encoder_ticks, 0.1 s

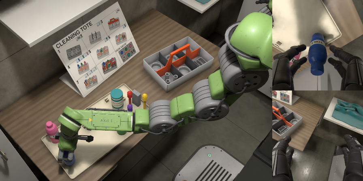R joints 79 -12 32 102 112 -146 70, 326 -488 260, 73 15 -67, 36 -92 18, 126, tips 18 -74 147, 18 74 147, -18 74 147, -18 -74 147. L joints 44 19 22 55 30 -97 -61, 491 590 98, 19 18 -96, -69 73 0, 57, tips 18 37 147, 18 -36 147, -18 -36 147, -18 37 146. Torso joints 837. Base. Camera -79 778 1204, 41 -43 -80, -73 -68 -1
2951,1916,2413,3211,3326,382,2840,126,18,-74,147,18,74,147,-18,74,147,-18,-74,147,2547,2268,2302,2669,2387,943,1354,57,18,37,147,18,-36,147,-18,-36,147,-18,37,146,837,0,0,2048

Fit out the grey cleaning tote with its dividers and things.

2951,1916,2413,3211,3326,382,2841,126,18,-74,147,18,74,147,-18,74,147,-18,-74,147,2547,2268,2303,2670,2387,943,1354,38,18,26,147,18,-26,147,-18,-26,147,-18,26,146,837,0,0,2048
